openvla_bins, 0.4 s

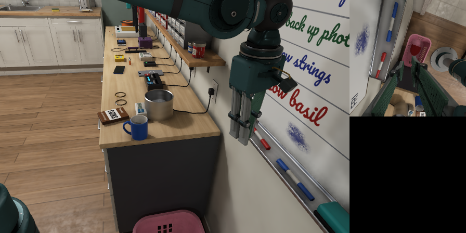R 190 39 625, 0 84 55, -86 29 -43, 24. Camera 676, 5 -84 -54

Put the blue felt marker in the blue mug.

190 151 118 128 169 153 38
